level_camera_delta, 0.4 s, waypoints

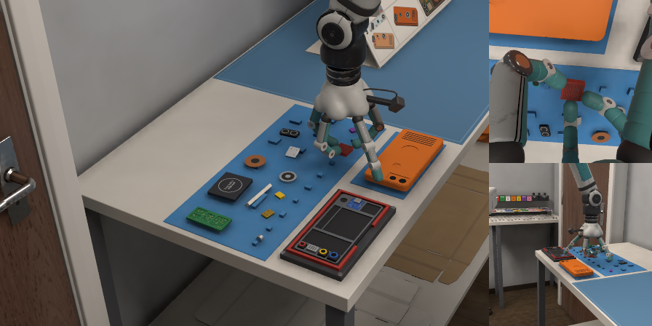R 132 835 1246, 2 100 2, -99 3 -11, 27, tips 0 -21 133, 106 -35 135, 13 18 132, -12 17 133, -105 -34 135. Base. Camera 874, -4 57 82, 100 6 0

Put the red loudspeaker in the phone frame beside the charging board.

R521500395501493498498t500501499i501500499m500499499r501499499l500500500
